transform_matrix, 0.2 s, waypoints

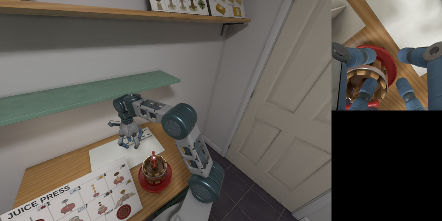R 514 13 241, -1 0 -100, 15 -99 0, 50, tips 0 -34 157, 35 0 157, 0 35 157, -35 0 157. Base. Camera 14 114 781, 69 -46 -55, -55 -83 0
matrix: 0.988 0.153 -0.011 0.514 0.153 -0.988 0.000 0.013 -0.011 -0.002 -1.000 0.241; gripper: 0.050; thumb: 0.000 -0.034 0.157; index: 0.035 0.000 0.157; middle: 0.000 0.035 0.157; ring: -0.035 0.000 0.157
base: 0.000 0.000 0.000

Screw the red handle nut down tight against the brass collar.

matrix: 0.988 0.153 -0.002 0.539 0.153 -0.988 0.001 0.025 -0.002 -0.001 -1.000 0.241; gripper: 0.051
